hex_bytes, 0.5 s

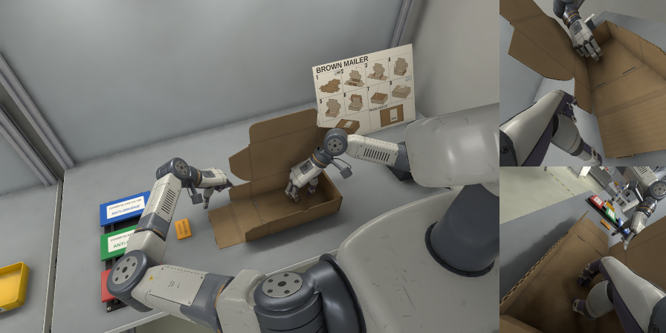R 131 852 645, 1 100 1, -95 2 -33, 27, tips 17 24 124, 23 63 124, 6 67 124, -10 41 63, -21 39 57. L -140 834 636, 7 100 5, -84 8 -53, 71, tips 15 12 123, 15 -105 124, 6 -43 75, -10 -40 66, -21 -38 60. Base. Camera 868, -4 74 68, 100 5 0

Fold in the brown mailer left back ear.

800800800800800800B1D800800800800800800800800800805802818800800800B5581A80580A7E97054438008008008017F47FD800800800800800800800800800800800800
